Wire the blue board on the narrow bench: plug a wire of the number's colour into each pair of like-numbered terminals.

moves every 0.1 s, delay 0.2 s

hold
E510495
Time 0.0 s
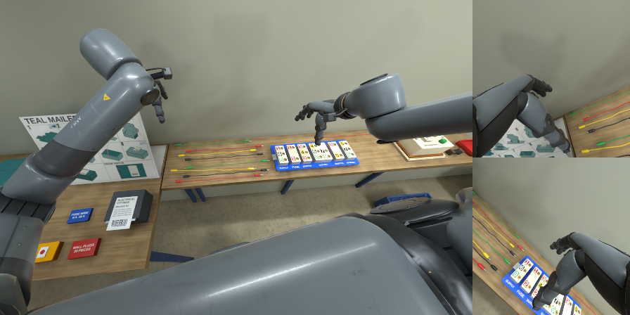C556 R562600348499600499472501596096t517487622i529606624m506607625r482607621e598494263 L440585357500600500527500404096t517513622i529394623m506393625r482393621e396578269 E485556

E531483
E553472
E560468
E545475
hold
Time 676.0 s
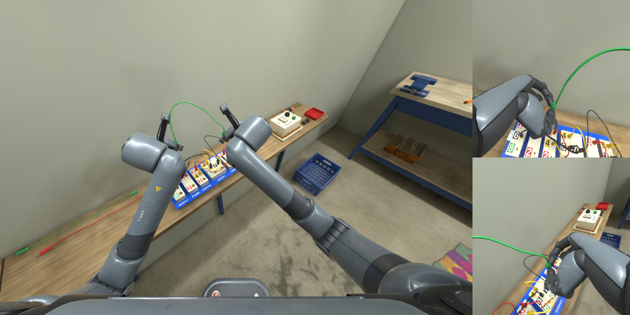C548 R489597363432569524548517586000t517532609i524552610m506545563r486543556e566612282 L448598353540570559590484459000t518464608i525443609m506455563r486457556e427622251 E500548

L499500499 B500500468
R499500500 L498500499 B500500478
B500500488
R498500499
L499500500
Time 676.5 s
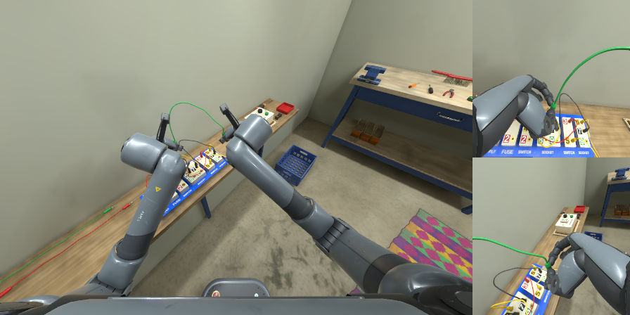C548 R489597363432569524548517586000t517532609i524552610m506545563r486543556e566612282 L447598352540570559590484459000t518464608i525443609m506455563r486457556e426622251 E500548

R499500500
hold
hold
hold
R498507504t504514492
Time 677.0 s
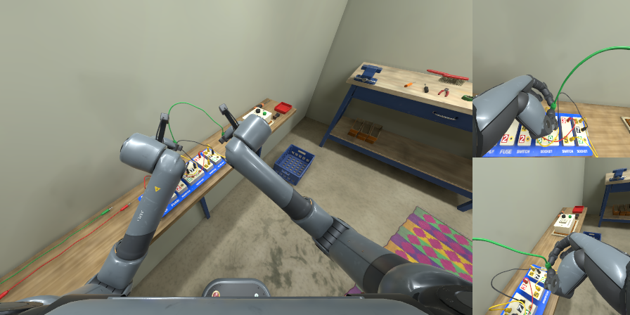C548 R489597363432569524548517586000t517532609i524552610m506545563r486543556e566612282 L447598352540570559590484459000t518464608i525443609m506455563r486457556e427622251 E500548

R496515509
R493525514
R491533519 L500500501
R489538522t504516492i499486490
R489539522t505518490i499484487e496498503 L499501502
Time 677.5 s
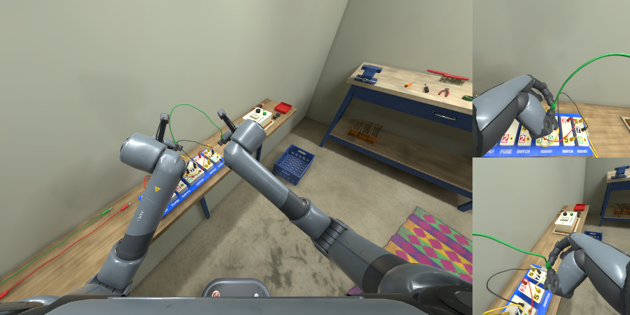C548 R486605368432569524548517586000t517532608i524552610m506545563r486543556e566612282 L447598352540570559590484459000t518464608i525443609m506455563r486457556e427622251 E500548

R489538521t505521488i499482485e503493509 L498502504
R491537520t506523486i499480483e502492510 L497504507
R493537516t506526484i499478480e496497505 L497505509
R493538511t506528482i498476478e494501501 L497505509
R494531506e498499502 L498503506
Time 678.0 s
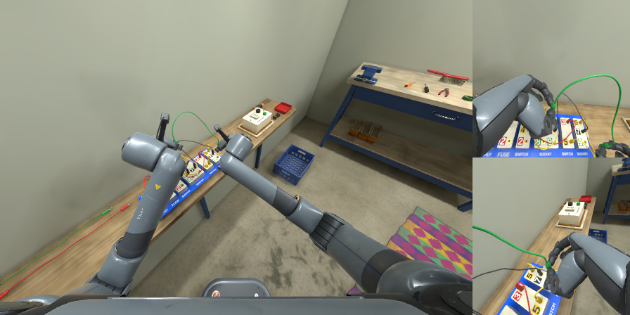C548 R481626379432570524548517586000t517532608i524552610m506545563r486543556e564611284 L446600355540570559590484459000t518464608i525443609m506455563r486457556e426622251 E500548

R497522502e503496504
R500510501t506529482i498475478e504497503
R501504500t505526485i498477481r500500499e502499502
Rt505522488i499480485m500501498r500501498
Rt505517491i499483488
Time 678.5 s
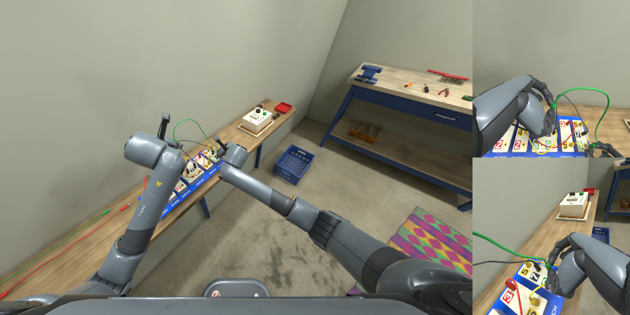C548 R478638381432569524548517586000t515533609i524553611m506545563r486543556e564610286 L446601357540570559590484459000t518464608i525443609m506455563r486457556e426621252 E500548

Rt505515492i499484488m500500499
Rm500499501r500500501
hold
R500501500
R500502501
R500503501
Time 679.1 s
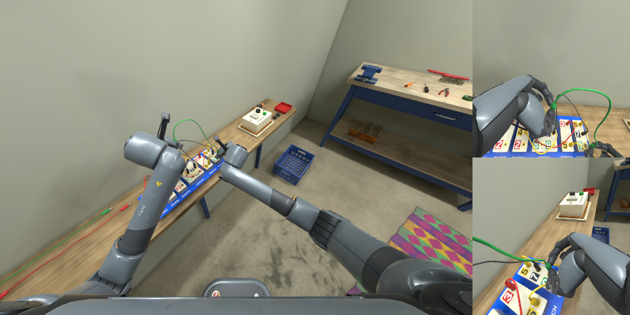C548 R478638381432569524548517586000t514533609i524553611m506545563r486544556e564609286 L446601357540570559590484459000t518464608i525443609m506455563r486457556e426621252 E500548

R500502501
R500502500
R500502500
R500503500
hold
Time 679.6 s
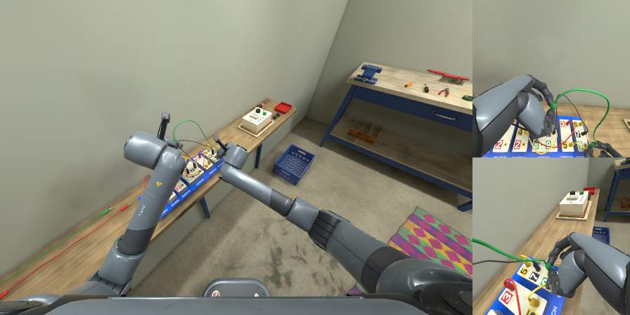C548 R478639382432569524548517586000t514533609i524553611m506545563r486544556e564610286 L446601357540570559590484459000t518464608i525443609m506455563r486457556e426621252 E500548

R500502500
hold
R500501499
R500501499
R500502500
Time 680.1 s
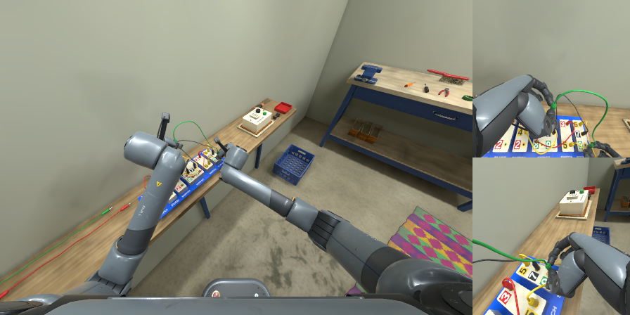C548 R478640382432569524548517586000t514533609i524553611m506545563r486544556e563610286 L446601357540570559590484459000t518464608i525443609m506455563r486457556e426621252 E500548

R500502500 Lt502487493
R500502500t505517491i499483487m500500501
R500503500t506520489i499481485
R500500500t506522488i498479483
Rt506524485i498477480
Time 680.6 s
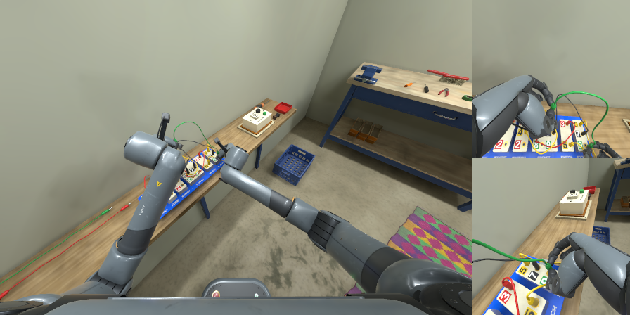C548 R478640382432569524548517586000t514533609i524553611m506545563r486544556e563610286 L446601357540570559590484459000t517464608i525443609m506455563r486457556e426621253 E500548

hold
Rt507524486
hold
hold
Ri498477481
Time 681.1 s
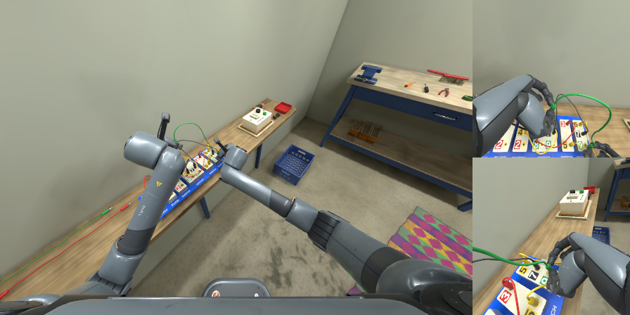C548 R478640382432569524548517586000t513534608i524553611m506545564r486544556e563610286 L446601357540570559590484459000t517464608i525443609m506455563r486457556e426621252 E500548

R500499500t507520490i499481485m500501498r500500499
R500498501t506515492i499484488
R498498501m500500499
R496499502m500499501r500500501
hold
R498501500
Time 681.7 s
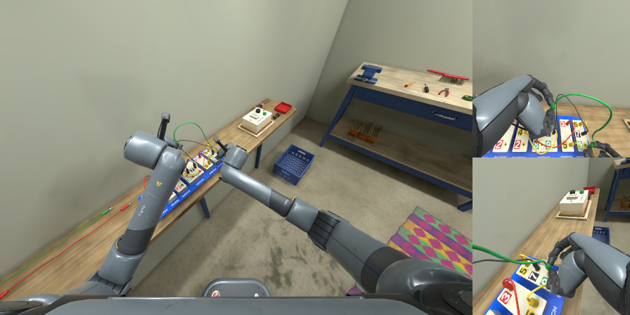C548 R478640382432569524548517586000t514533608i524553611m506546562r486543555e563610286 L446601357540570559590484459000t517464608i525443609m506455563r486457556e426621252 E500548

R500502500
R500502500
hold
R500502500
hold
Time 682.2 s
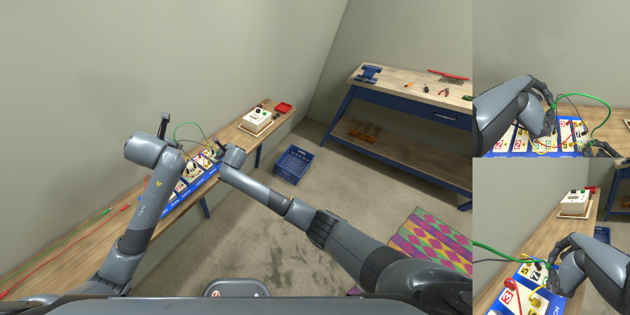C548 R477640382432569524548517586000t514533609i524553611m506545563r486544556e562610286 L446601357540570559590484459000t517464608i525443609m506455563r486457556e426621252 E500548

Rt506518490i499482486r500499500
Rt506521489i499480484
Rt506523487i498478482
Rt507527484i498475478
R500500500t508529481i498474475
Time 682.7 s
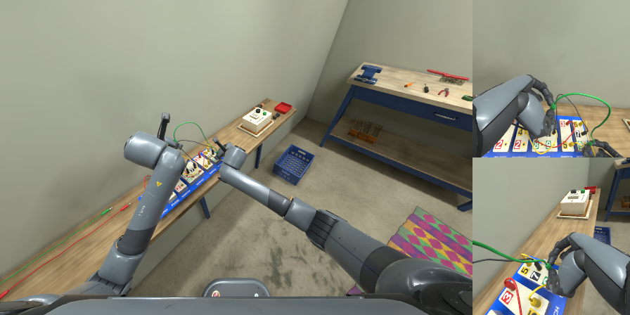C548 R477640383432569524548517586000t514533609i524553611m506545563r486543556e562610286 L446601357540570559590484459000t517464608i525443609m506455563r486457556e426621253 E500548

R500498500
R500497501
R500498501t509524485i498477479
R500500500t512518491i499482485m500501499r500501499
R499502500t513511496i499490492m500501498r500501498
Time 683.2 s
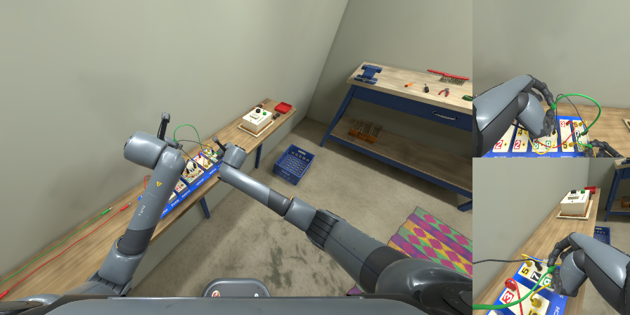C548 R477640382432569524548517586000t507540605i524547608m506545563r486543556e562610286 L446601357540570559590484459000t517464608i525443609m506455563r486457556e426621252 E500548

R499503500t506500503i500502503m500500499r500501499
R500502500t506503501i500500502m500500501
Rt507506498i500497498r500500501
Rt507509495i500495495m500500501
R500500500t507510493i499493493
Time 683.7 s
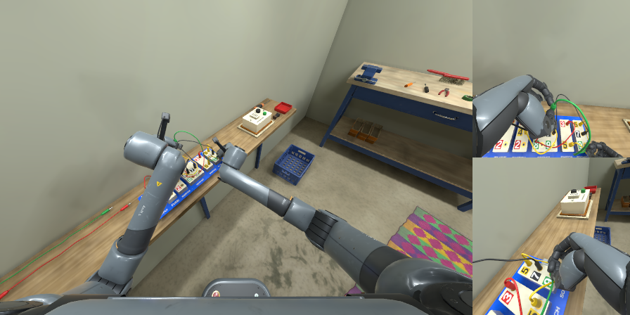C548 R477641382432569524548517586000t513551602i523537601m506545562r486544555e562610286 L446601357540570559590484459000t516464608i525443609m506455563r486457556e426621252 E500548

Rt508512492i500491492
Rt508512491i500491491
Rt508512492
hold
hold
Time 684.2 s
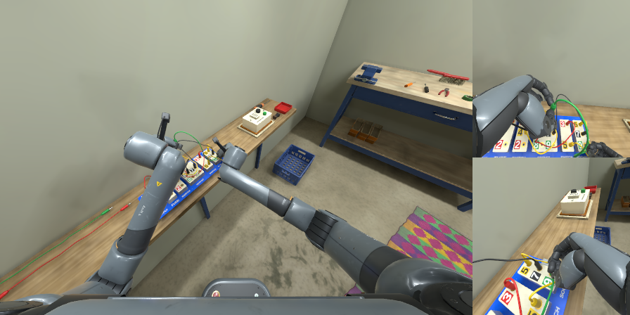C548 R477641383432569524548517586000t513553601i523536600m506545563r486544556e562610286 L446601357540570559590484459000t516464608i525443609m506455563r486457556e426621252 E500548

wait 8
Lt504487493
hold
hold
hold
hold
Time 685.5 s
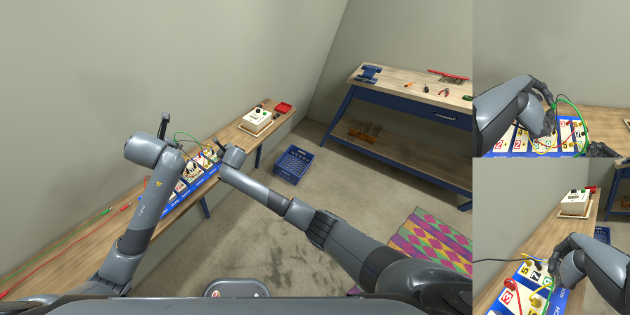C548 R477641383432569524548517586000t513554601i523536600m506545563r486544556e562610286 L446601357540570559590484459000t517464608i525443609m506455563r486457556e426621252 E500548

hold
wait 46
Lt505487493
hold
hold
hold
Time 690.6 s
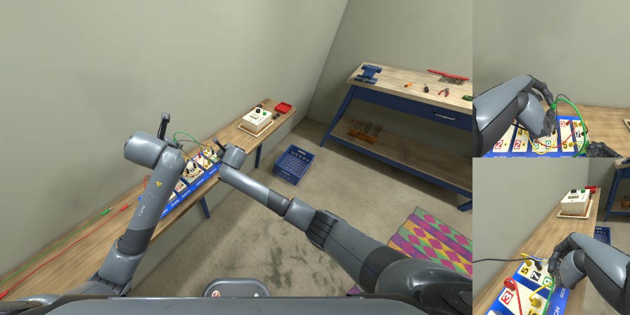C548 R477641383432569524548517586000t513554601i523536600m506545563r486544556e562610286 L446601357540570559590484459000t518464608i525443609m506455563r486457556e426621252 E500548

hold
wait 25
Lt502487492i499511493
hold
hold
hold
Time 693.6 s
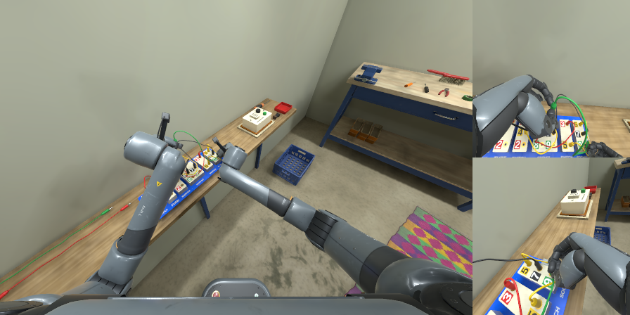C548 R477641383432569524548517586000t513554601i523536600m506545563r486544556e562610286 L446601357540570559590484459000t518464608i525443609m506455563r486457556e426621252 E500548

hold
hold
hold
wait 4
R503497500t507510492i499493493m500499501r500499501
R506493501t506499499i501505501m500499504r500498504
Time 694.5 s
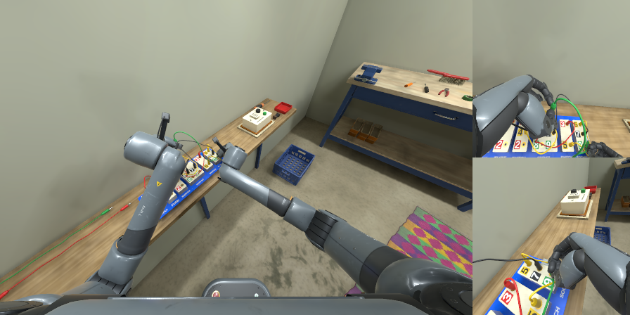C548 R477641383432569524548517586000t513554601i523536600m506545563r486544556e562610286 L446601357540570559590484459000t517464608i525443609m506455563r486457556e426621252 E500548

R509488502t501482505i502520507m500500506r500498507
R512485502t503471507i503529508m500498508r500500507
R516483499t501472507i503530508m500499508r500499507
R520482495t501480504e520498498 L501498500
R521483490t503492500m500501503 L504492500501501499500
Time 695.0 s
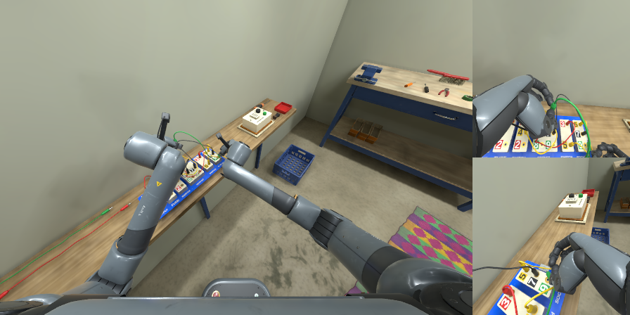C548 R482635383432569524548517586000t514535606i525557607m506543571r487542563e565609286 L446601357540570559590484459000t517464608i525443609m506455563r486457556e426621252 E500548

R521485487 L508483499502502498500
R521485486t502498500 L512473499504503497500
R520486485t500499500 L515465500505504496500
R520486485 L517461500505505496500
R521486485 L517460500505505496500e506492526
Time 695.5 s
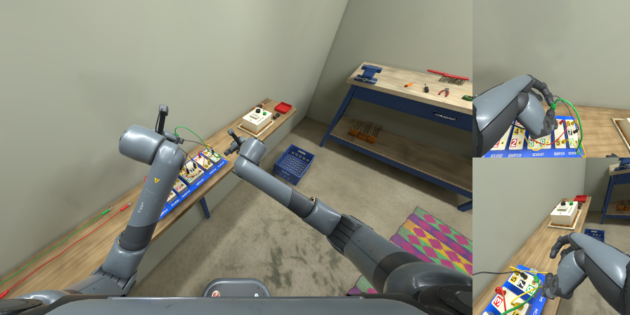C548 R493627378432569524548517586019t517522607i526571609m506544575r487540567e575610283 L450592357544566561588482455000t517464608i525443609m506455563r486457556e428621256 E500548

R521486485 L518460499505505496500e506491526
R520486486 L517460499505505496500e509490527
R518487487 L517460499506505495500e511489527
R515489489 L516462500505504495500e511488526
R512492491 L513470500504503497500
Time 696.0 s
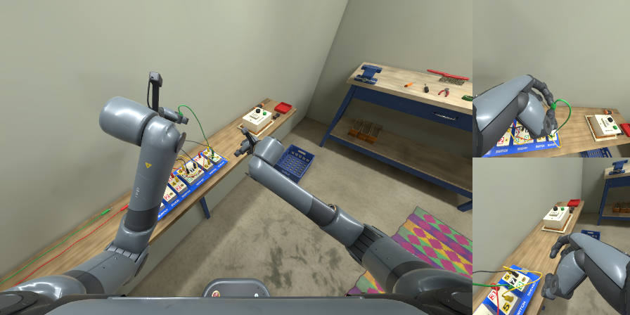C548 R504619370432569524548517586019t517522607i526571609m506544575r487540567e585610277 L459570357554556562582481446000t517464608i525443609m506455563r486457556e432617270 E500548

R508494494 L509479500503503498500
R504497497 L505489500
hold
hold
hold
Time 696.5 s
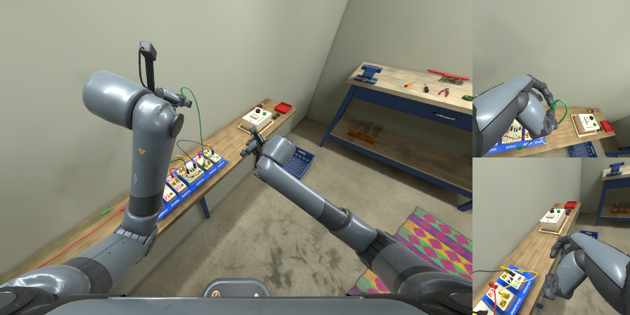C548 R509616367432569524548517586019t517522607i526571609m506544575r487540567e590609273 L465558357560550562578481440000t517464608i525443609m506455563r486457556e436612279 E500548

hold
hold
hold
hold
hold
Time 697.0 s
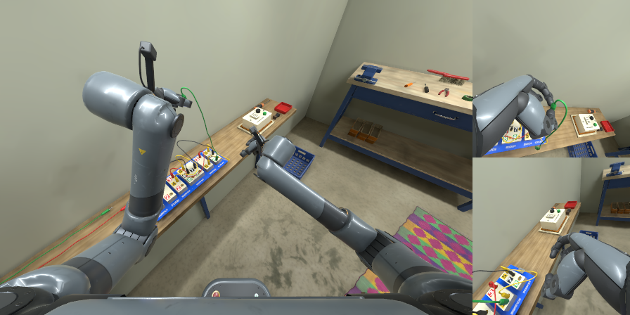C548 R509616367432569524548517586019t517522607i526571609m506544575r487540567e590609273 L465558357560550562578481441000t517464608i525443609m506455563r486457556e436612279 E500548

hold
hold
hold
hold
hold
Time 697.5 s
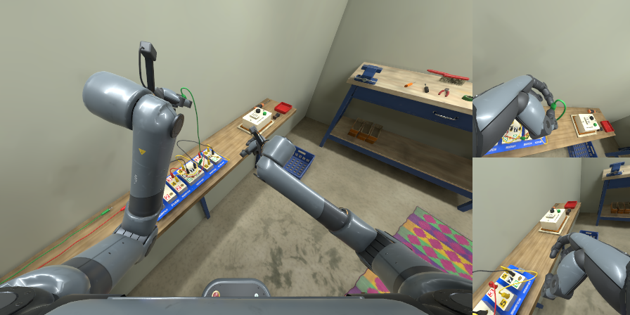C548 R509616367432569524548517586019t517522607i526571609m506544575r487540567e590609273 L465558357560550562578481441000t517464608i525443609m506455563r486457556e436612279 E500548

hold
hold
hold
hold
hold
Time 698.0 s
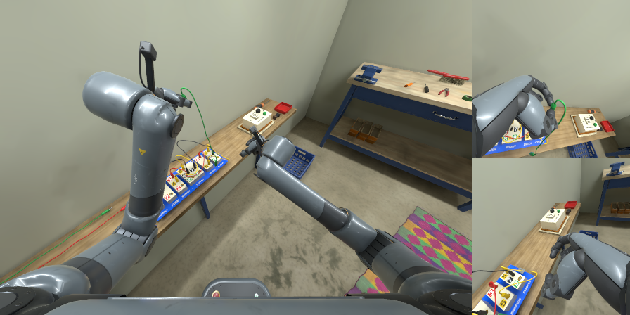C548 R509616367432569524548517586019t517522607i526571609m506544575r487540567e590609273 L465558357560550562578481441000t517464608i525443609m506455563r486457556e436612279 E500548

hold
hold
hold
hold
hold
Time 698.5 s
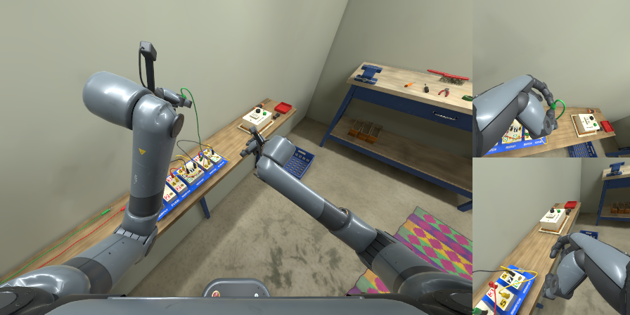C548 R509616367432569524548517586019t517522607i526571609m506544575r487540567e590609273 L465558357560550562578481441000t517464608i525443609m506455563r486457556e436612279 E500548

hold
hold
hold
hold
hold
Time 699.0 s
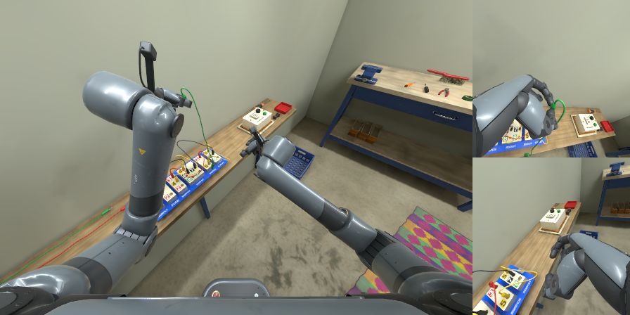C548 R509616367432569524548517586019t517522607i526571609m506544575r487540567e590609273 L465558357560550562578481441000t517464608i525443609m506455563r486457556e436612279 E500548

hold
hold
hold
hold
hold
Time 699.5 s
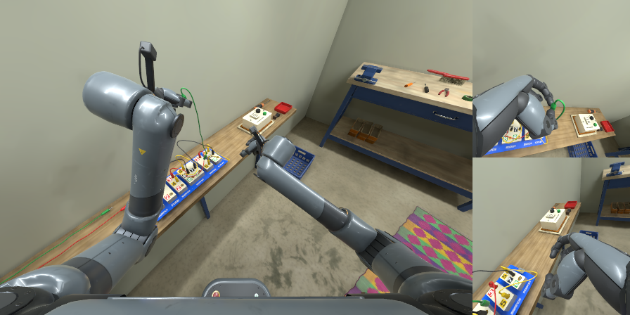C548 R509616367432569524548517586019t517522607i526571609m506544575r487540567e590609273 L465558357560550562578481441000t517464608i525443609m506455563r486457556e436612279 E500548

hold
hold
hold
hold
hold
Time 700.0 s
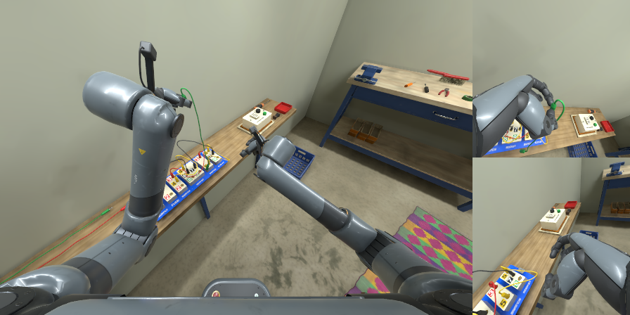C548 R509616367432569524548517586019t517522607i526571609m506544575r487540567e590609273 L465558357560550562578481441000t517464608i525443609m506455563r486457556e436612279 E500548

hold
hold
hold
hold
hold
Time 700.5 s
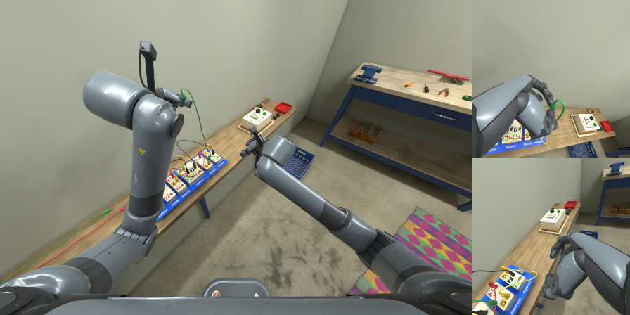C548 R509616367432569524548517586019t517522607i526571609m506544575r487540567e590609273 L465558357560550562578481441000t517464608i525443609m506455563r486457556e436612279 E500548

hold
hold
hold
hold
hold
